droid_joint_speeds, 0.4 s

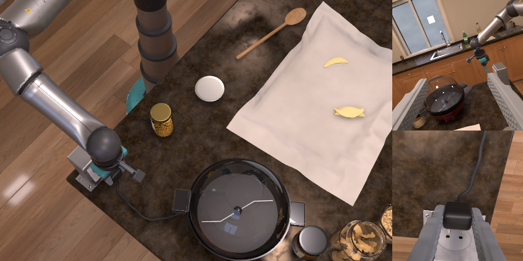R joints -36 101 9 91 -81 68 3, 297 -481 92, -10 -1 -100, 1 -100 1, 35. L joints 43 47 -13 100 132 -76 118, 398 108 423, 3 -100 -7, -97 -1 -23, 80. Torso joints 381. Camera 674 -614 1101, -26 32 -91, 78 62 -1

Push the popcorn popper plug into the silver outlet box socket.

[0.34, -0.21, -0.18, 0.10, -0.20, 0.18, 0.02, 0.68, 0.00, 0.00, 0.00, 0.00, 0.00, 0.00, 0.00, 0.00, 0.000]
